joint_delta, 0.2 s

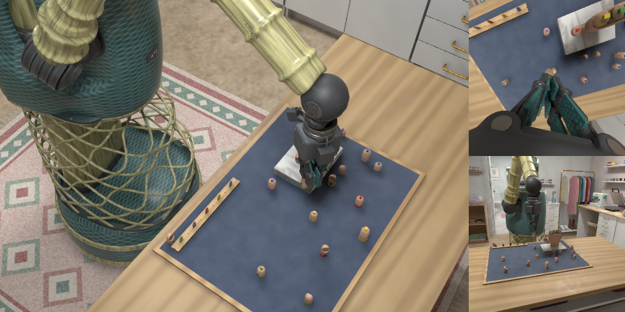R joints 153 -5 -9 97 9 -56 35, 755 -267 195, 1 -1 -100, 72 69 0, 5. Torso joints 469. Camera 912 -982 1168, -26 56 -79, 90 43 1

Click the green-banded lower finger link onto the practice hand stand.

R525425487517583469678495
